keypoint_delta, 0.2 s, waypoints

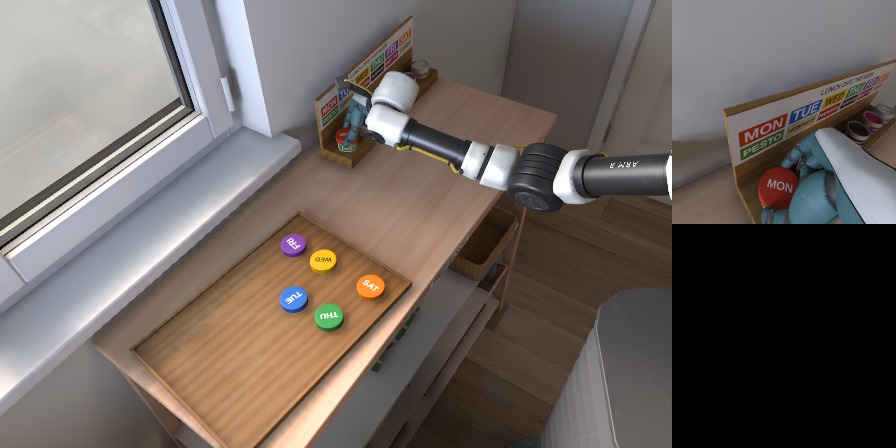R -37 783 997, -46 89 0, 0 0 100, 32, tips 16 15 124, 15 78 126, 6 45 63, -10 43 56, -22 42 51. Base. Camera 848, -6 74 68, 100 8 0

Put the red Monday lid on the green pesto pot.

R501492500499501495499501506t500495500i500505500m500500500r500500500l501499501 B500500500
